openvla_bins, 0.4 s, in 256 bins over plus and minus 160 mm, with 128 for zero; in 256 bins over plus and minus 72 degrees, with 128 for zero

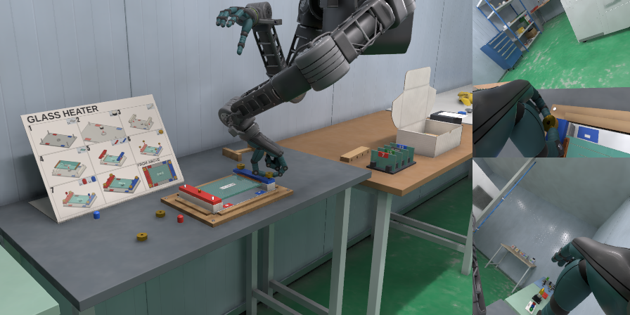R -8 -351 1376, -32 87 -38, -31 -48 -82, 96, tips 15 -12 123, 21 106 124, 4 106 125, -13 107 122. L 98 60 1402, 0 95 31, -100 -2 7, 9, tips 19 -30 106, 18 -63 108, 7 -45 62, -10 -43 56. Base. Camera 546, 0 -95 -31

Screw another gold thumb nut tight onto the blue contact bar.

128 128 128 128 128 128 255 128 128 128 128 128 128 128 128 128 128 128 128 129 128 127 128 166 140 0 128 128 128 128 128 128 128 128 128 128 128 128 128 128 128
